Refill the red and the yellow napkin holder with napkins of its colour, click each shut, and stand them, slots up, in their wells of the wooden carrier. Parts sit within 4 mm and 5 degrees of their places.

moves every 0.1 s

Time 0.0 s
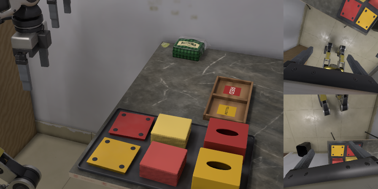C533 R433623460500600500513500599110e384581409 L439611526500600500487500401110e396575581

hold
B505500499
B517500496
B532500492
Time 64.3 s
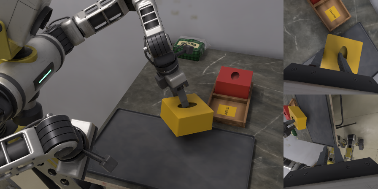C533 R472650413517579559478562425020e396625358 L533665497535593512542496409045e495602559

L537497529499474500500
L537497529499474500500e502502497
L537498529499474499500
L537498528498474499500
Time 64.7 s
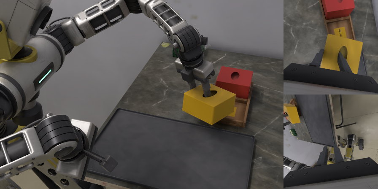C533 R472650413517579559478562425020e396625358 L549664509528593523573495432045e496604558

L536500528498475499500
L534502527499476499500
L530504523499478499500
L521508515499484499500
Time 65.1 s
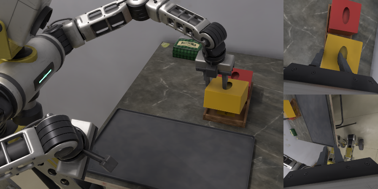C533 R472650413517579559478562425020e396625358 L563665520519594529592493461045e499609553

L512510508499489499500
L504507503500494499500
hold
hold
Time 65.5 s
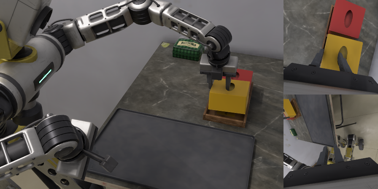C533 R472650413517579559478562425020e396625358 L565668521517594530595493468045e500611551

hold
L500504500
L500508501
L500509501
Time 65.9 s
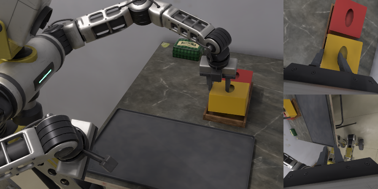C533 R472650413517579559478562425020e396625358 L565670521517594530594493468045e500612551

L499507501501500499500
L498504503
L498502504
L499502502502500501500
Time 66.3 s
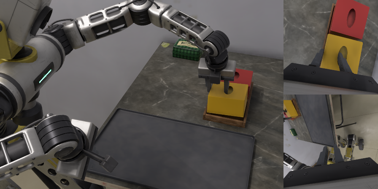C533 R472650413517579559478562425020e396625358 L564672522518593531594492468045e500612553

L500505499504500502500
L501507497506500503500
L502506496505500503500
L502504496504500501500
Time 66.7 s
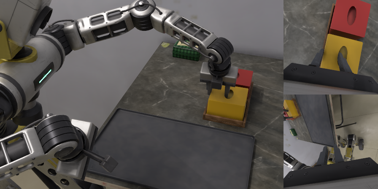C533 R472650413517579559478562425020e396625358 L564675521514591538595499468045e502614547

L501502498502501500500
hold
hold
L500502500500500500517
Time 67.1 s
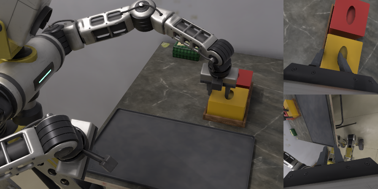C533 R472650413517579559478562425020e396625358 L565675521514591539594499467045e502615546

hold
hold
hold
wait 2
L500486500
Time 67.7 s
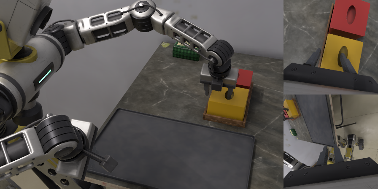C533 R472650413517579559478562425020e396625358 L565675521515591539594499467062e502615546

L499470500
L496457501
L489454502500500501540
L476458506500500500540e487472517
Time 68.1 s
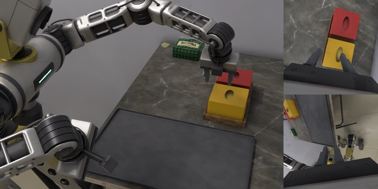C533 R472650413517579559478562425020e396625358 L562659521514591539594499467074e500608547

L465466509500500500536
L465476510
L472485507
L484493503
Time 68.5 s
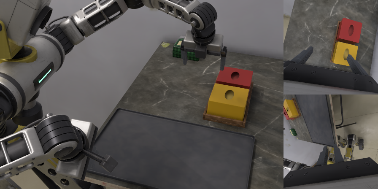C533 R472650413517579559478562425020e396624358 L549648525515591539594499467110e493599558

hold
hold
L500500500
hold
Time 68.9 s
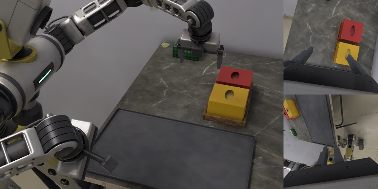C533 R472650413517579559478562425020e396624358 L548648525514591539594499467110e493599558

hold
hold
hold
hold
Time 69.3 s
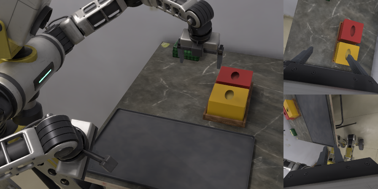C533 R472650413517579559478562425020e396624358 L548648525514591539594499467110e493599558

hold
hold
hold
hold
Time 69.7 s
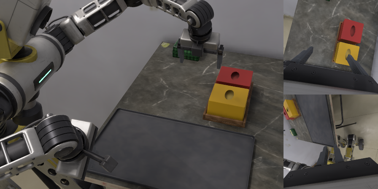C533 R472650413517579559478562425020e396624358 L548648525514591539594499467110e493599558

done
